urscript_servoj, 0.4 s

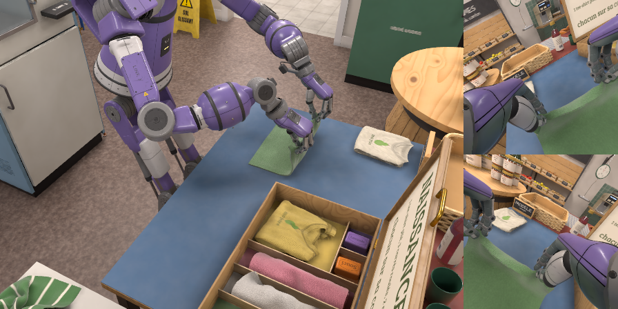R joints 56 29 -51 99 24 -68 50, 543 -70 904, 4 16 -99, 100 7 5, 0, tips 14 46 122, 22 56 126, 4 55 125, -13 49 122. L joints 59 34 -55 100 27 -65 53, 543 85 904, 4 -16 -99, -100 7 -5, 0, tips 15 -44 123, 21 -58 126, 4 -57 124, -12 -52 122. Torso joints 490. Base. Camera 787 -1004 1699, -33 67 -66, 89 45 0
servoj([0.9789, 0.5125, -0.8841, 1.7338, 0.4193, -1.1898, 0.8760]) # right
rq_move(255) # right
set_thumb([0.014, 0.046, 0.122]) # right
set_index([0.022, 0.056, 0.126]) # right
set_middle([0.004, 0.055, 0.125]) # right
set_ring([-0.013, 0.049, 0.122]) # right
servoj([1.0257, 0.5891, -0.9574, 1.7465, 0.4658, -1.1392, 0.9299]) # left
rq_move(255) # left
set_thumb([0.015, -0.044, 0.123]) # left
set_index([0.021, -0.058, 0.126]) # left
set_middle([0.004, -0.057, 0.124]) # left
set_ring([-0.012, -0.052, 0.122]) # left
set_torso([0.490])
set_base([0.000, 0.000, 0.0000])

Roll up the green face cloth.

servoj([0.9577, 0.4604, -0.8979, 1.5710, 0.3293, -1.0127, 0.8549]) # right
set_thumb([0.021, 0.079, 0.100]) # right
set_index([0.019, 0.030, 0.113]) # right
set_middle([0.005, 0.041, 0.118]) # right
set_ring([-0.013, 0.050, 0.122]) # right
servoj([0.9958, 0.5318, -0.9664, 1.5815, 0.3730, -0.9635, 0.9091]) # left
set_thumb([0.018, -0.064, 0.114]) # left
set_index([0.020, -0.042, 0.120]) # left
set_middle([0.005, -0.051, 0.122]) # left
